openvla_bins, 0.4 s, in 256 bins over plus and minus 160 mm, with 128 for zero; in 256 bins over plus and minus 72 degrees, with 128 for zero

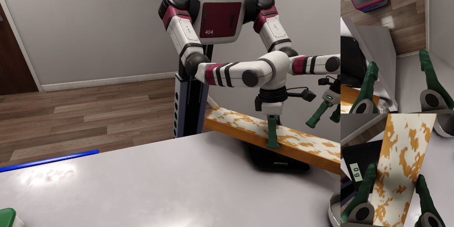R 317 61 566, 27 87 41, -50 50 -71, 93. L 545 26 665, -2 81 59, 96 -15 25, 100. Camera 467, 2 -81 -59

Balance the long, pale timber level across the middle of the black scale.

155 138 147 128 115 118 214 128 128 128 128 128 128 255
